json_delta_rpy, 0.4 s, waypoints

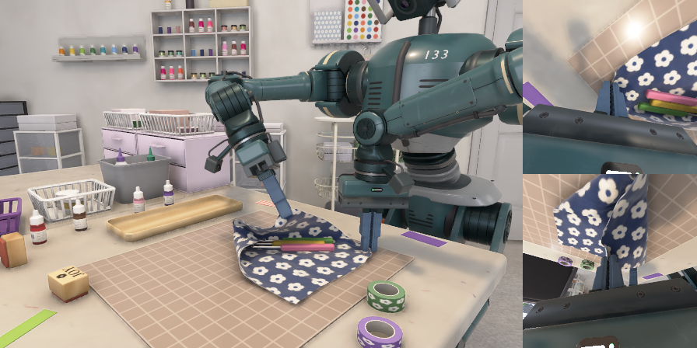R 467 -32 86, -14 50 -85, -77 -60 -23, 2. L 344 61 16, 0 -1 -100, 70 -71 1, 3. Base. Camera 889 360 271, -67 -71 -21, -73 68 -1

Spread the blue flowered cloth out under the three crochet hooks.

{"right": {"position": {"x": -8.4, "y": -8.9, "z": 10.7}, "rotation": {"roll": 0.0, "pitch": 0.1, "yaw": 0.1}, "grip": 0.01}, "left": {"position": {"x": 2.3, "y": -2.1, "z": -2.0}, "rotation": {"roll": -0.1, "pitch": 0.0, "yaw": 0.1}, "grip": 0.02}, "base": {"forward": -0.1, "left": -0.2, "turn_left": 0.0}}
